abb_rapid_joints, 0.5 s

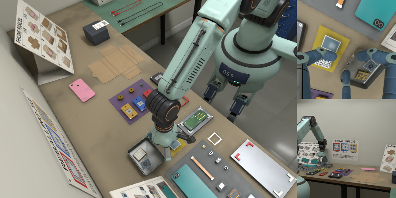R joints 4 45 79 7 47 5, 587 -19 868, 3 8 -100, 97 -24 1, 44, tips 0 -30 132, 26 15 132, -26 15 132. Torso joints 280. Base. Camera 801 137 1548, -41 -42 -81, -65 76 -6
MoveAbsJ [3.7,45.4,79.0,7.3,46.6,5.0], vmax, fine, tool0;
g_MoveTo 43.8;
Set_thumb [0.0,-29.9,132.1];
Set_index [25.8,15.1,132.1];
Set_middle [-26.0,14.8,132.1];
Set_torso [280.0];
Set_base [0.0,0.0,0.0];

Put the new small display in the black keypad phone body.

MoveAbsJ [0.6,43.6,87.7,0.3,41.1,10.0], vmax, fine, tool0;
g_MoveTo 43.7;
Set_thumb [0.0,-29.8,132.1];
Set_index [26.3,14.3,132.0];
Set_middle [-25.8,14.2,132.1];
